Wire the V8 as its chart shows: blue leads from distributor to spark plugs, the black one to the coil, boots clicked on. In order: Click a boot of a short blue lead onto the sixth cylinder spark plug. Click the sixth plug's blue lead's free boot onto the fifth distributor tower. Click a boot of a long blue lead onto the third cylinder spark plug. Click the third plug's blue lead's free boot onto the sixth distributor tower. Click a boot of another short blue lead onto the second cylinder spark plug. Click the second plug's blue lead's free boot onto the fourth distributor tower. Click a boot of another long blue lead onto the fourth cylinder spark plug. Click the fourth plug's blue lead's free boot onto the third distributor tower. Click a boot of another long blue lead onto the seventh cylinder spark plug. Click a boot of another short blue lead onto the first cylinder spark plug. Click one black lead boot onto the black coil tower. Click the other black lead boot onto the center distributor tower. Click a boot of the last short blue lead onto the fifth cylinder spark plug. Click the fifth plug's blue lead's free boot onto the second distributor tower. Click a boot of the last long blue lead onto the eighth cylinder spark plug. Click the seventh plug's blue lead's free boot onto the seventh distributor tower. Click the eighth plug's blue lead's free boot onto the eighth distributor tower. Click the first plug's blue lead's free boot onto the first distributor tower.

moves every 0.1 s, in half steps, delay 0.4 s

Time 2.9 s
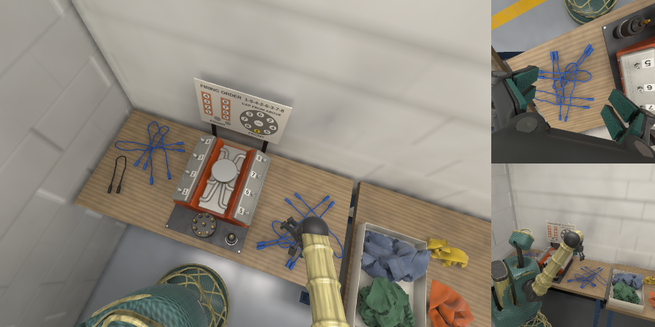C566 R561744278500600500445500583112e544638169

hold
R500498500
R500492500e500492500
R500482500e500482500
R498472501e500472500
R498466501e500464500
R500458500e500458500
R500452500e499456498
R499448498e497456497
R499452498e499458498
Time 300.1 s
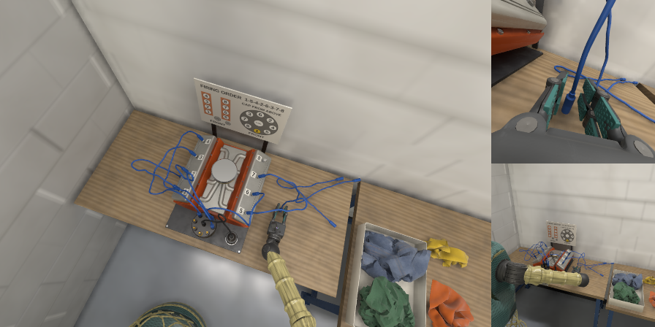C566 R564813323532519593595494469030e565730175

hold
R499498498
hold
hold
R500498500
hold
hold
R497498500500500500470
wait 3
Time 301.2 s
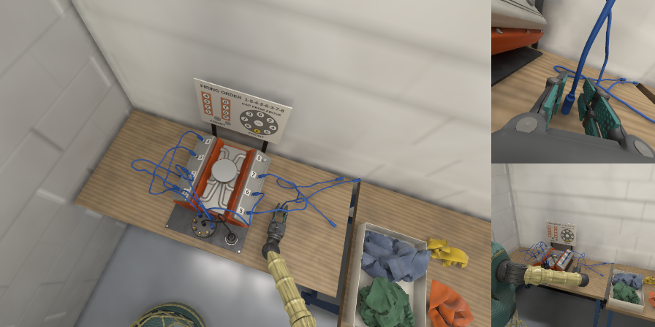C566 R564812324532519593595494469030e565730175

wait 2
R494484479
R486468457e527482457
R479456442
R476448435501500502500
R469442427503502503500
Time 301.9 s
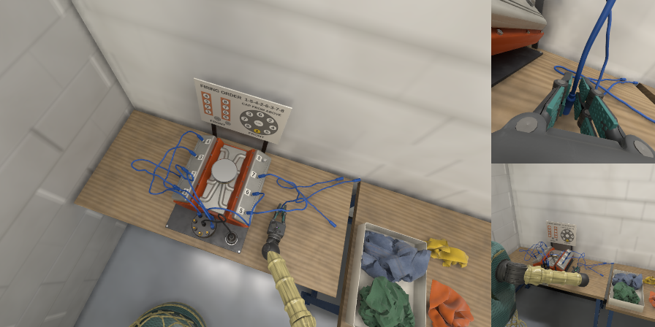C566 R564812324532519593595494469015e565730175

R463436419503502503500
R456432414504502505500
R448428411502502506500
R441428411505504506500e523470433
R438428414506506508500e518476436
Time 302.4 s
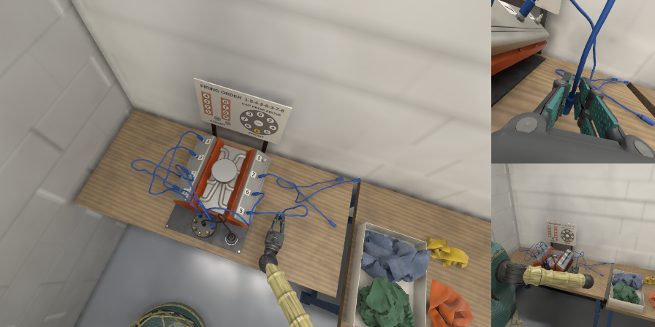C566 R558801308532519593595495468015e574722161

R434430415508506509500
R431428414509506508500
R425432417513506507500
R419436419515506506500
R416440421519508505500
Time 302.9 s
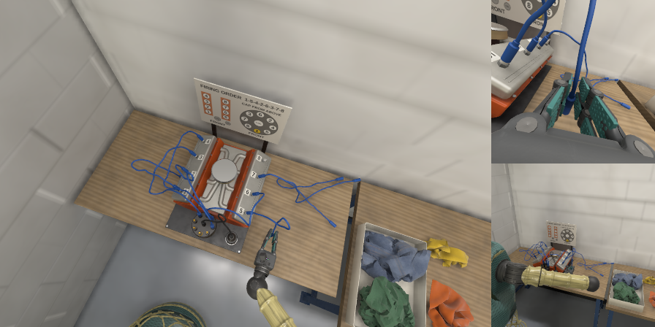C566 R544782284534519592594502465015e581712143

R412446422523508502500e492532499
R408454425529508495500e486552514
R407462429535508490500e477568532
R407474439539508484500e468582546
R407484452538508480500e458592557
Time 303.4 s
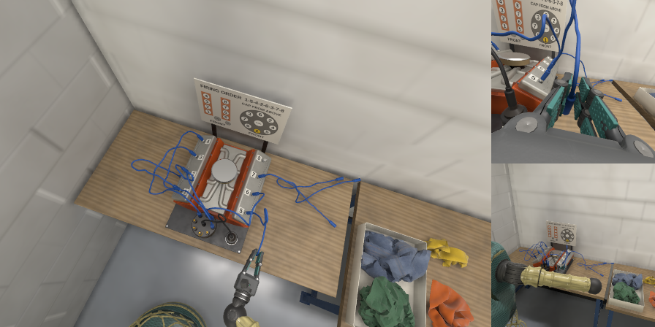C566 R523764262538511592591512460015e582709134

R396496471534506475500e445600572
R386504489524504476500e436598583
R385504516497502487500e438578586
R395500541473500499500e444554587
R412496553461498506500e453534579
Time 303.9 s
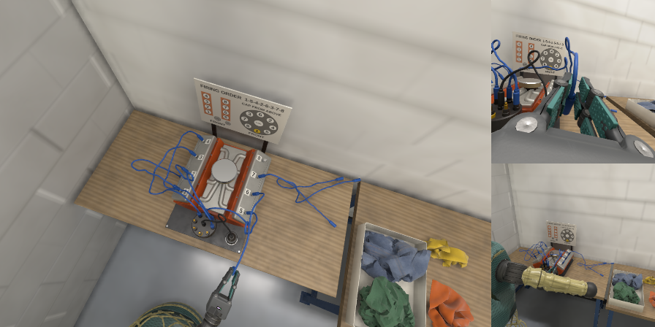C566 R499756245544481588590514459015e576727143

R432496555458498511500e460520568
R448496557457498514500e468508562
R462498561460498514500e473500558
R482504573467498514500e482492548
R503512583476500509500e492486535
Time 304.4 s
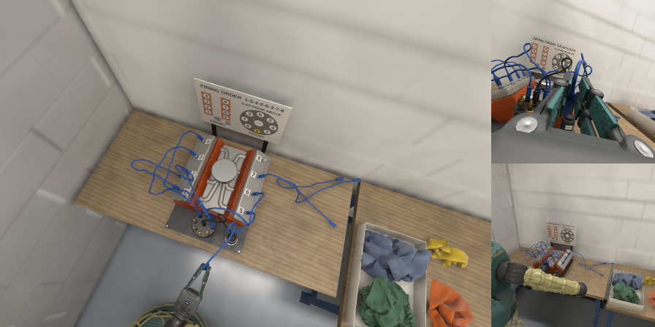C566 R471756251543484589590503457015e560746165

R521516583487500506500e502482522
R530518579e508482509
R534518570e511482504
R531514560e510484502
R518510535
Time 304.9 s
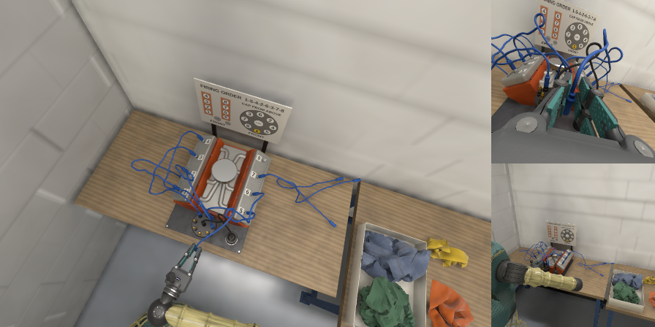C566 R465757272543520588590500456015e553745181

R507502512
hold
hold
hold
R499506498502500499500
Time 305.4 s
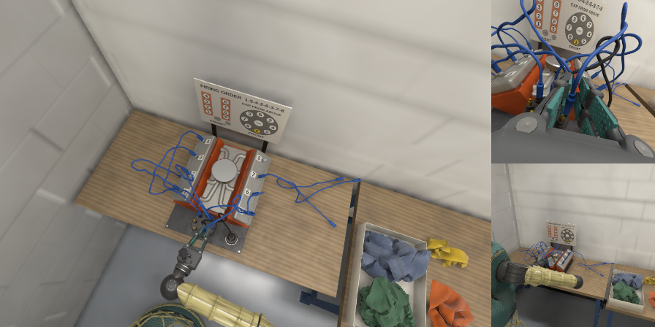C566 R471761287542521588590500457015e555742182

R499510498
R497510500502498499500
R497510500502498499500
R499512498
R499512498
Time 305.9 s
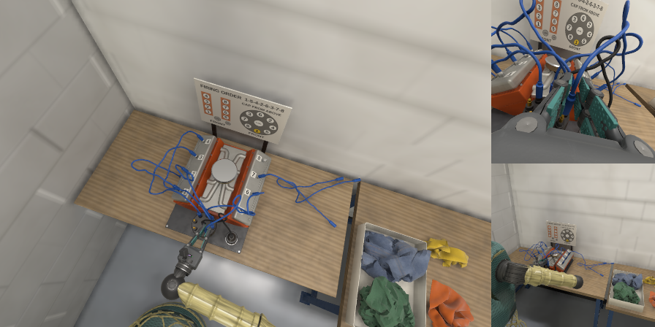C566 R471762287542520588590500457015e555743182

R498510501
R498510501
R500512500
R499512498
R499514498500500500500
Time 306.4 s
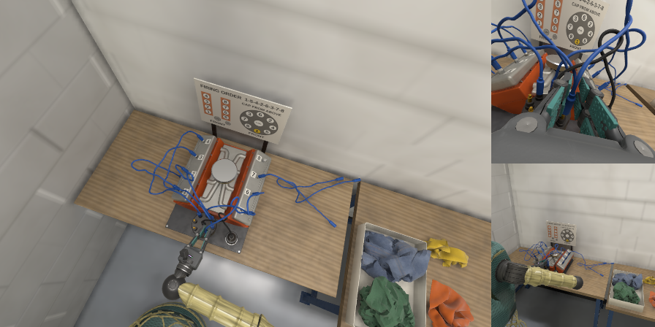C566 R471765287542519589590500457015e554743181

R499518498
R499516498
R499516498
R499520498
R500524500
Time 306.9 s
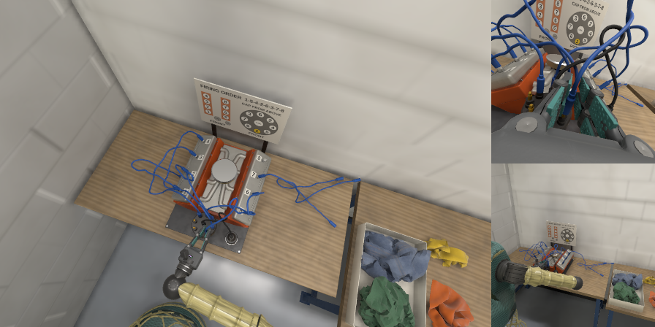C566 R471768287542518589590500457015e554744181

R500518500
R500520500
R500520500
hold
hold
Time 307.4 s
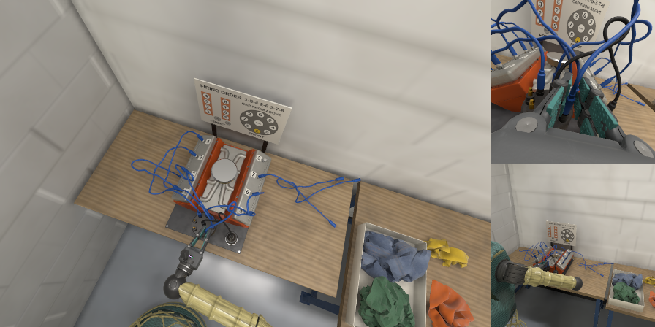C566 R471770287542518589590500457015e553745181

hold
R502506499
R502498499
R502496499
hold
hold
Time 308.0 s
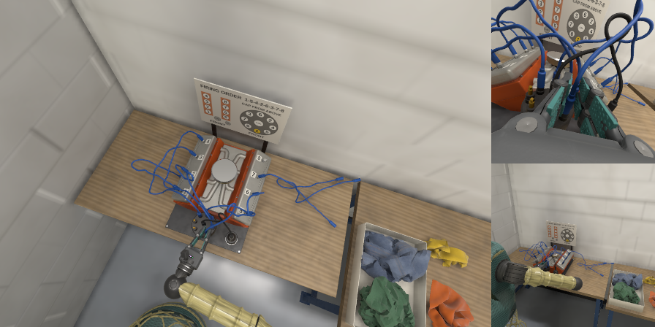C566 R471771287542518589590500457015e553745181

R499498498500500500500
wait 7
R500500500500500500510
R500500500500500500509
hold
hold
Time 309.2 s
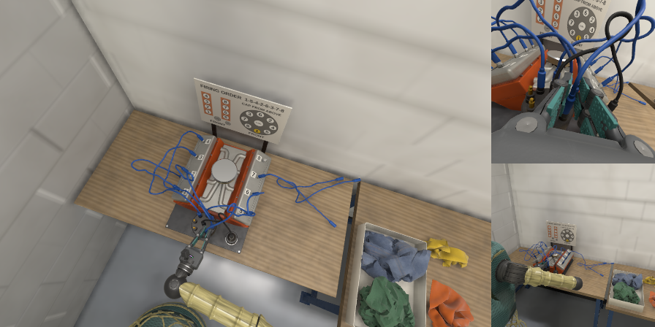C566 R471771287541519589591501458015e554745181

R495496494
R485488469
R475480443
R469478430
R467478424500502497500
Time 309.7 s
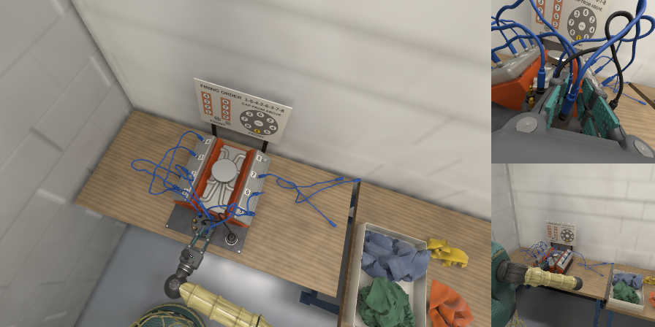C566 R471770287542519589591501458024e554745181

R472478417498500494500e496518485
R487484418494498487500
R539502443487494472500
R585520475480488459500
R610528496473486457500
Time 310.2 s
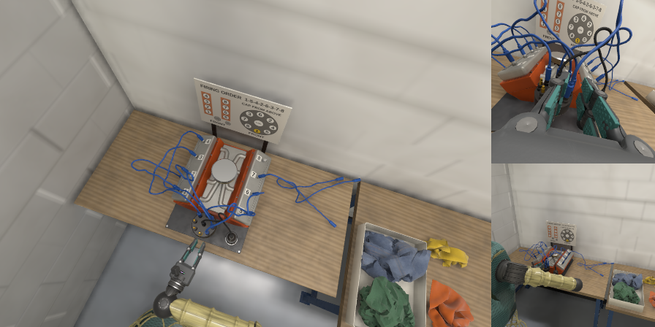C566 R463765268541519589591499458024e553748178

R616528504469488461500e575408427
R614524508464488468500e565408427
R611520510460490473500e555408435
R607516511457492478500e544414444
R605514513452492482500e537420447
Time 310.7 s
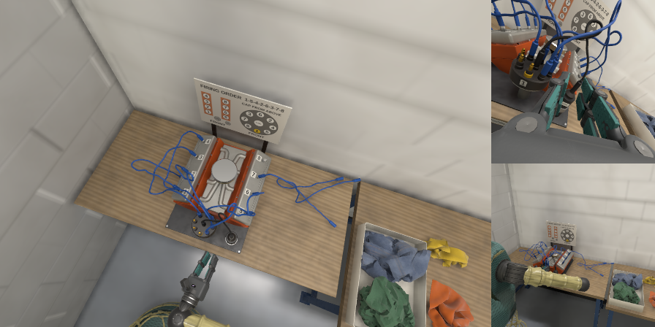C566 R484769260539524589588462471024e570730163

R597510512453494487500
R593506510454496491500
R587506509454498494500
R589504508454498494500
R589504508453498496500
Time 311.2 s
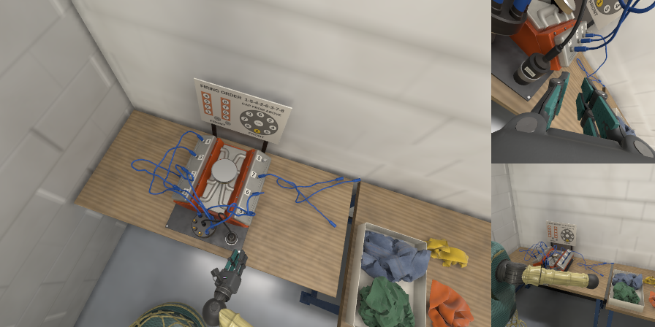C566 R513774263539550577579439499024e581708148

R590504507455498498500e506464495
R593504504453498499500e504470499
R597504502452496501500e503476503
R600504499454496504500
R603510494458496506500
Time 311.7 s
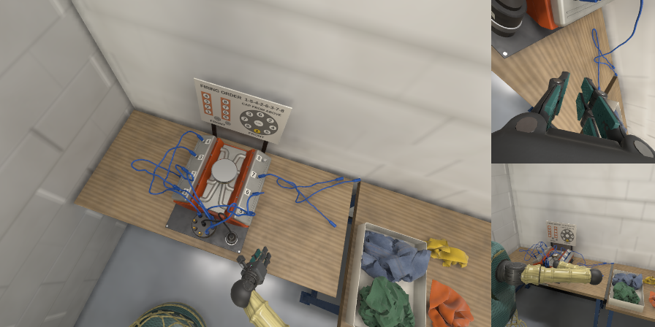C566 R538776265540576551576441527024e584695144

R606512491462494507500
R609514489466492512500e502490499
R610520483471490515500e501502494
R609524479478488518500
R605530474485488520500
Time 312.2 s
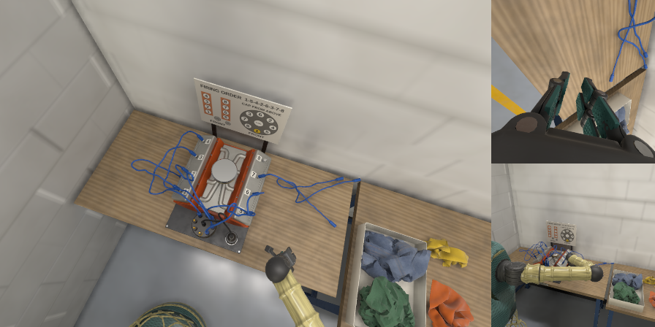C566 R566778264534592518576461552024e585689145

R601536472488488520500
R590540474494488521500
R576544477498488520500
R562550478498490517500
R547554482497492513500e496528514
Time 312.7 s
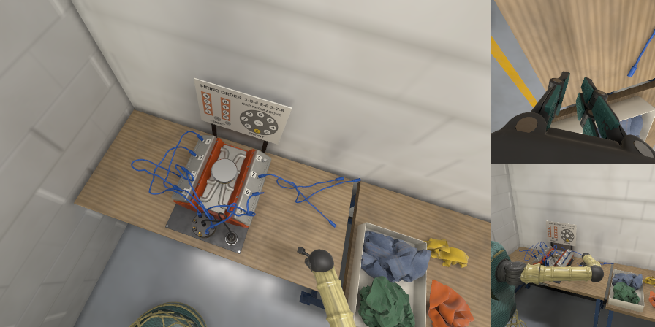C566 R593785259518598503575484564024e585689143

R528554490498494507500
R513548494
R503524497
hold
R496496501
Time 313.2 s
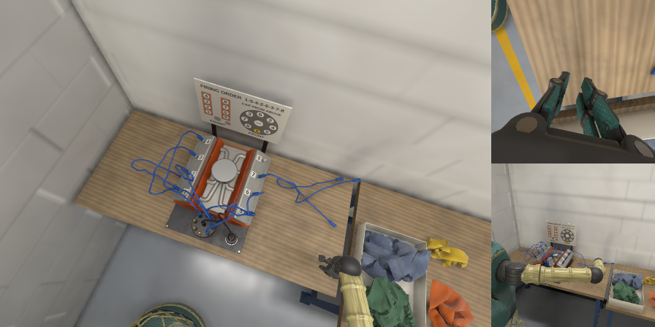C566 R611799253501600501570499571024e584693144

R496498501500500500500
hold
hold
hold
hold
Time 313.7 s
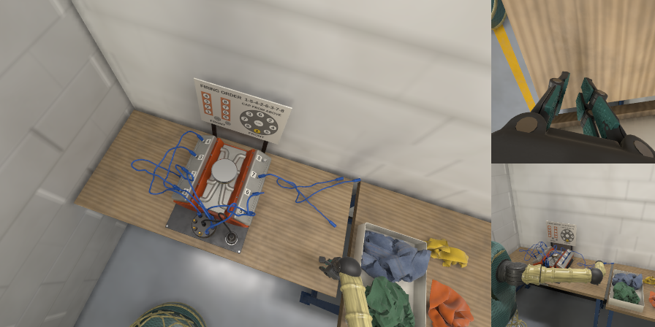C566 R612804252500600501570499572024e584695146

B503500500
B513500500
B525500500
B536500501
B545500501
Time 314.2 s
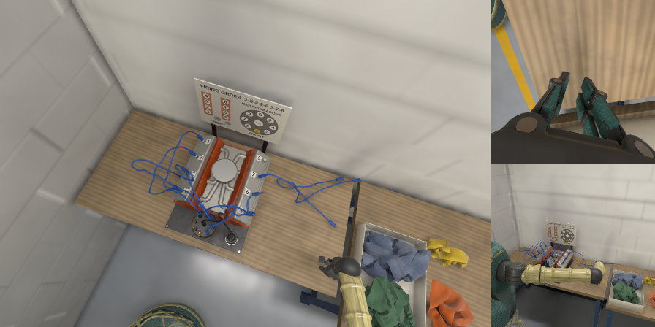C566 R612803252500600500570499572024e584696146

B553500501
B558500501
B560500501
B560500501
B556500501
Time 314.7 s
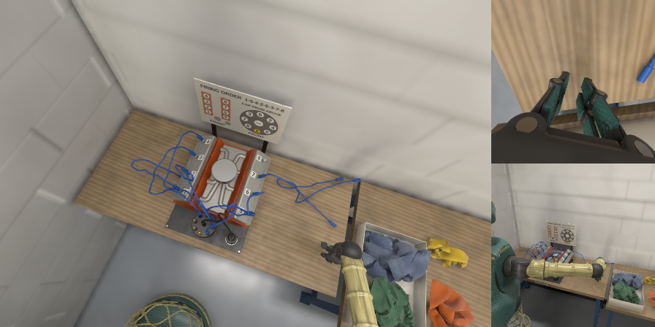C566 R617804270500600501570499572024e588696161

B550500500
B541500500
B531500501
B520500501
hold
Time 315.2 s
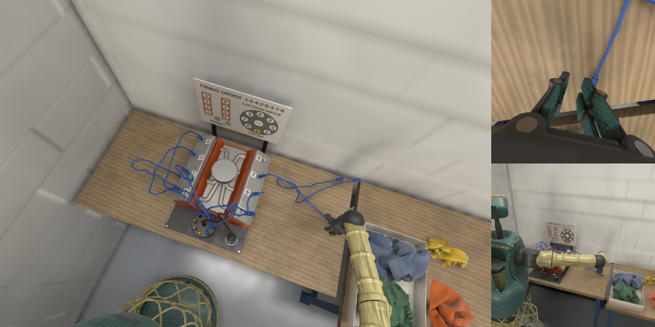C566 R625804301500600500570500572024e597696191

hold
hold
hold
hold
hold
